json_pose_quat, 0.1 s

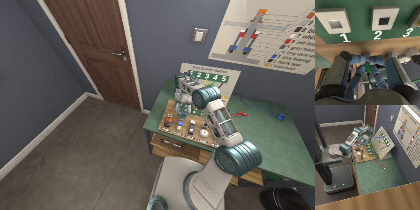R 457 157 64, -58 -11 -81, -57 -65 50, 26, tips 0 -21 155, 18 0 155, 0 24 157, -23 0 157. Base. Head 20 52. Camera 11 188 706, 58 21 -79, 33 -94 0
{"arm": {"position": [0.457, 0.157, 0.064], "rotation": [0.175, 0.872, -0.377, -0.258], "gripper": 0.026, "thumb": [0.000, -0.021, 0.155], "index": [0.018, 0.000, 0.155], "middle": [0.000, 0.024, 0.157], "ring": [-0.023, 0.000, 0.157]}, "base": [0.000, 0.000, 0.000], "head": [0.341, 0.909]}

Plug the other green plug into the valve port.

{"arm": {"position": [0.457, 0.156, 0.063], "rotation": [0.175, 0.872, -0.377, -0.257], "gripper": 0.008, "thumb": [0.000, -0.012, 0.151], "index": [0.005, 0.000, 0.148], "middle": [0.000, 0.006, 0.148], "ring": [-0.005, 0.000, 0.148]}}
